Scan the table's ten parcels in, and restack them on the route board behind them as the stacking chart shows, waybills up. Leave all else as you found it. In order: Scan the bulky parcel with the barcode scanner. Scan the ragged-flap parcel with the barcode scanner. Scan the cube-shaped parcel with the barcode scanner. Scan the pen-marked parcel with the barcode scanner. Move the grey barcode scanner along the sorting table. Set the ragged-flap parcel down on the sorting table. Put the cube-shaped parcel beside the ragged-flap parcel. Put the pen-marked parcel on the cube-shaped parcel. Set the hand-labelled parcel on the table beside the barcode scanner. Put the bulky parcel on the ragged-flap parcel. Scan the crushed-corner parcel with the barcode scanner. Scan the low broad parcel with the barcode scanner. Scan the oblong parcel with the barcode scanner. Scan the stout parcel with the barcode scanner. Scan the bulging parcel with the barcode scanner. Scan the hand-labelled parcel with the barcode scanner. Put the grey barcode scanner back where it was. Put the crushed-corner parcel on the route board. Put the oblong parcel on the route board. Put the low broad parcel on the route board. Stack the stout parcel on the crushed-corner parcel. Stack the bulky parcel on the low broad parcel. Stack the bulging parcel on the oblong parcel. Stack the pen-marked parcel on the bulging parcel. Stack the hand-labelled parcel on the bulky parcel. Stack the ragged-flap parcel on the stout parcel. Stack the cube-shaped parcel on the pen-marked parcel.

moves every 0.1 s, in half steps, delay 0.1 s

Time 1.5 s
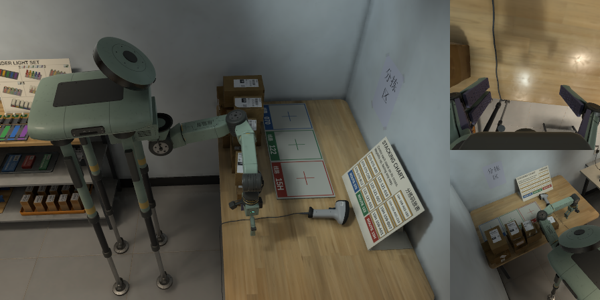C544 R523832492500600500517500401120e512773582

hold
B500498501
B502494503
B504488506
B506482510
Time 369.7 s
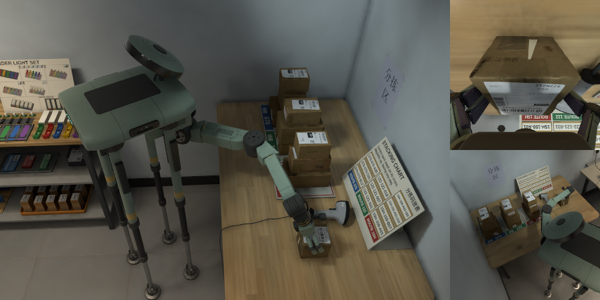C544 R591840478545589502496500600119e530785561

hold
hold
hold
hold
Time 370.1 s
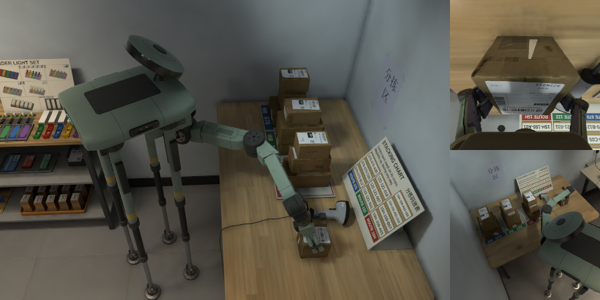C544 R590840478545589502496500600101e530785561

hold
R500484500500500500494
R501464502
R500438504
R500420511
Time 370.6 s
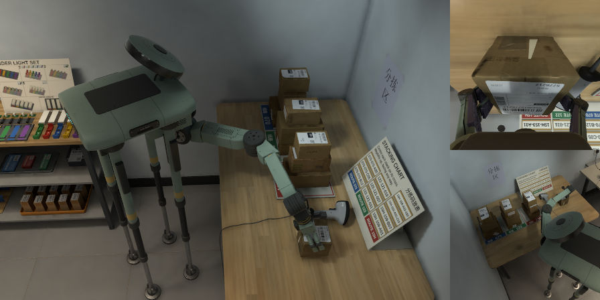C544 R591835478545589502496500600101e530782562

R501408523
R502402536
R504398544
R504398544
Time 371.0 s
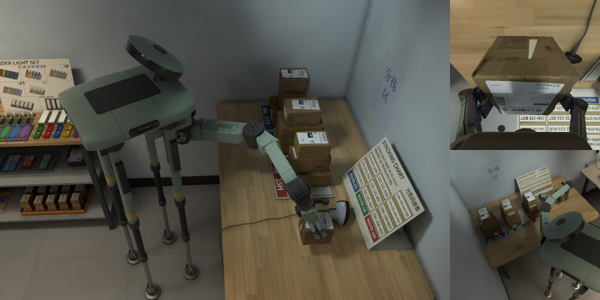C544 R591818483546589501496500600101e530774565

R504398544
R503402542
R503400542
R504400544
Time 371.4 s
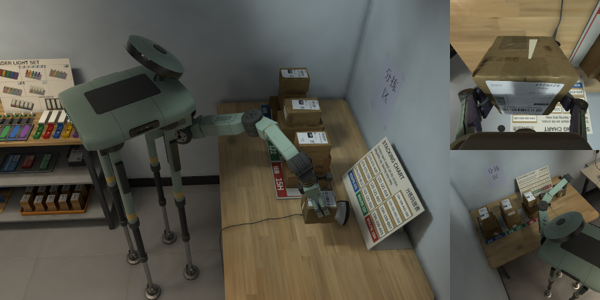C544 R591796492545589501497501600101e529763572

R502398545
R503400549
R505412559e488466523
R505422574e494470542
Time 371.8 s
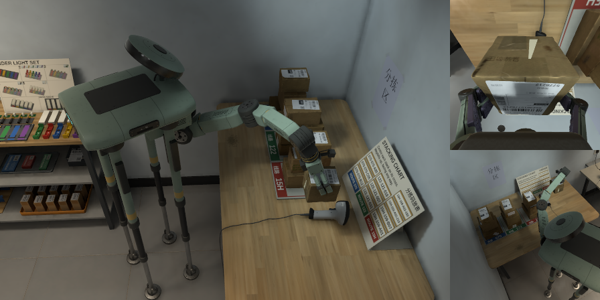C544 R592775502545589501497500600101e525753576

R506448591500498500500
R508472601
R508490605
R508496610
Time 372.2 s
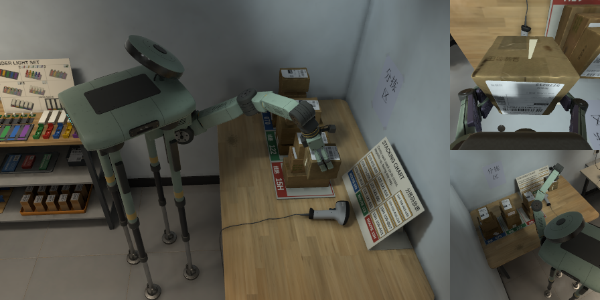C544 R594763520546589501496501600101e525748590

R508500610
R509502612
R509502607
R508500605
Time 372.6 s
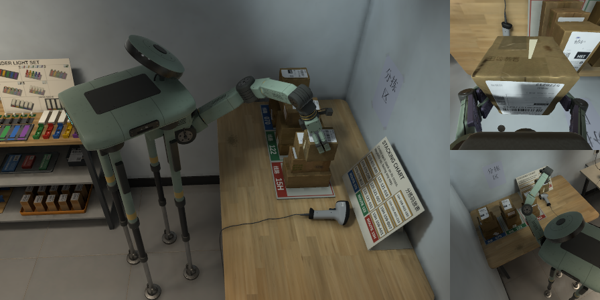C544 R595762544546589501496501600101e525748612

R507498608e484514579
R507500603
R506500585
R504500561
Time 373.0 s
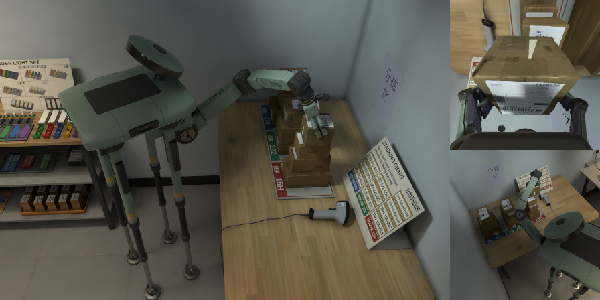C544 R597762567546589501496501600101e521751630

R501500532
hold
R499498498
hold
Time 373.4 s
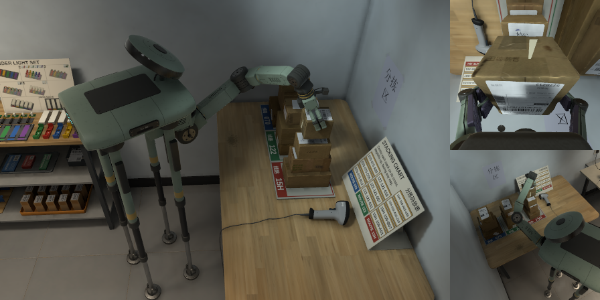C544 R598763576545589502496500600101e519751635

hold
hold
R500516500499500498500
R500534500498500496500
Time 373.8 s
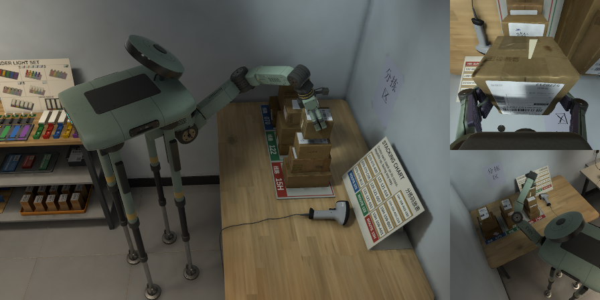C544 R598764575546589502496500600101e519752636

R501536502
R501524502499500498500
R499516498
R499514498
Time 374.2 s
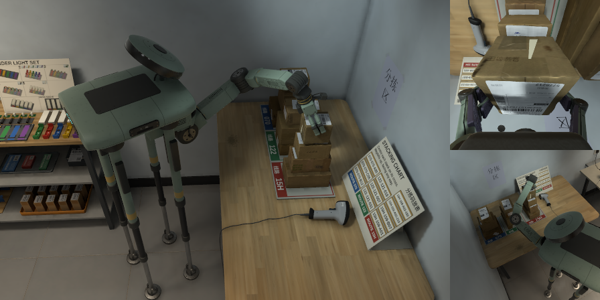C544 R598770576547588501496501600101e519755639

R500508500
hold
hold
R500502500500500500514
hold
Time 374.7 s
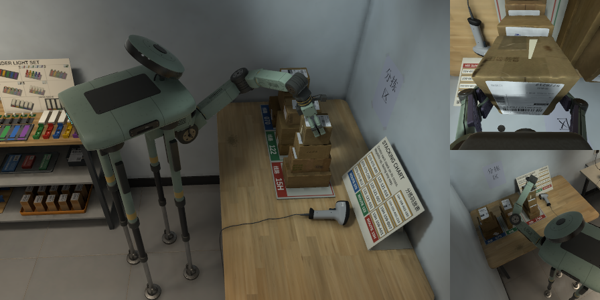C544 R598771575547588501496501600101e519756639

hold
hold
hold
hold
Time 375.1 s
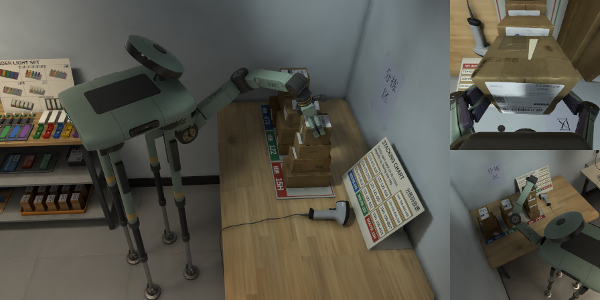C544 R598771575547588501496501600115e519756639

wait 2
R500480500
R500458500
R498442501
R494438501500500500505
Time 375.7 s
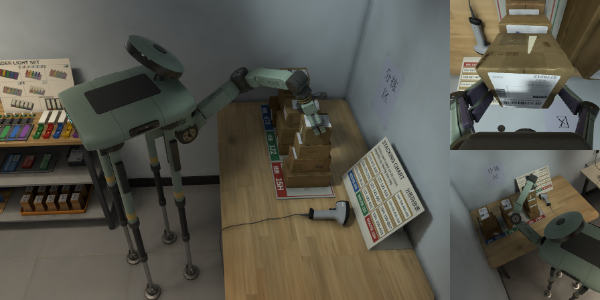C544 R598765575547588501496501600115e518752636

R469444498
R440454497
R419466498e473484524
R409476495e474490531
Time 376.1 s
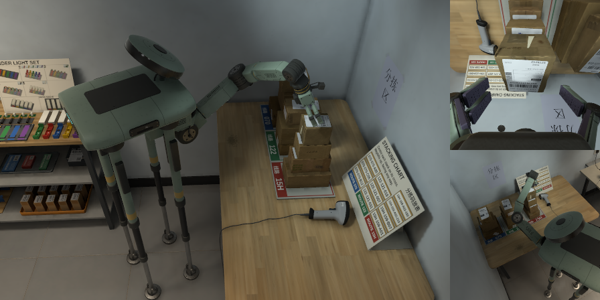C544 R589754575547588501496501600120e514746638

R411484495
R414484498
R432488499
R451492497
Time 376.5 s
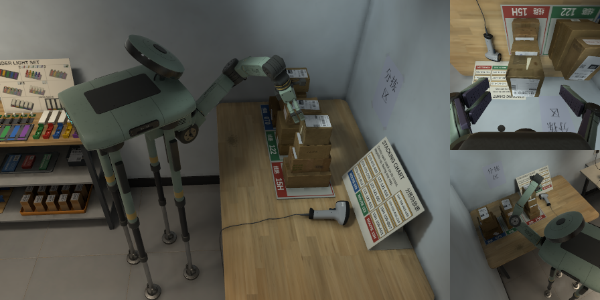C544 R572750575548588501496501600120e509744643

R473496498
hold
hold
hold
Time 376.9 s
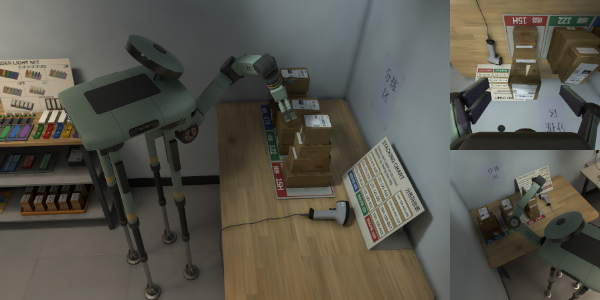C544 R565749574547588501496501600120e507743644

hold
hold
hold
hold
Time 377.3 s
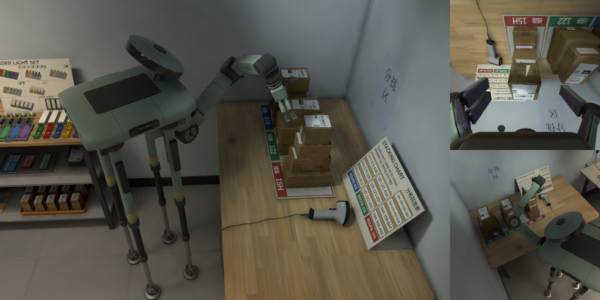C544 R565749574547588501496501600120e507743644

hold
hold
hold
hold
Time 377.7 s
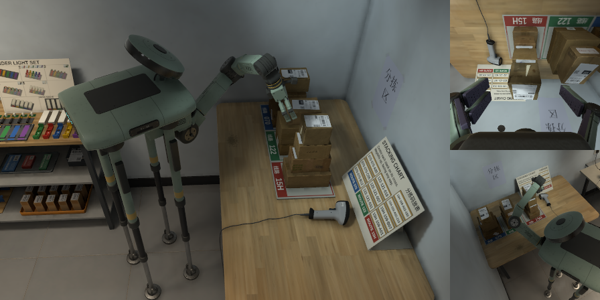C544 R565749574547588501496501600120e507743644

done
